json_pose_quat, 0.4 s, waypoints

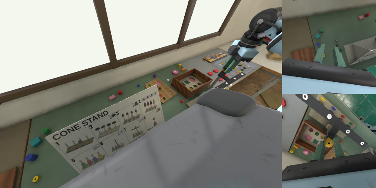R 294 -649 1063, 2 -1 -100, -76 66 -2, 26. L 416 347 1124, 46 -21 -86, -43 -90 0, 26. Base. Head -30 50. Camera 154 -38 1361, 56 -32 -77, -50 -87 0
{"right": {"position": [0.294, -0.649, 1.063], "rotation": [0.006, -0.415, 0.910, -0.007], "gripper": 0.026}, "left": {"position": [0.416, 0.347, 1.124], "rotation": [0.056, 0.941, -0.211, 0.257], "gripper": 0.026}, "base": [0.000, 0.000, 0.000], "head": [-0.525, 0.873]}

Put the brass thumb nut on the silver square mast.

{"right": {"position": [0.294, -0.650, 1.062], "rotation": [0.007, -0.078, 0.997, -0.005], "gripper": 0.045}}
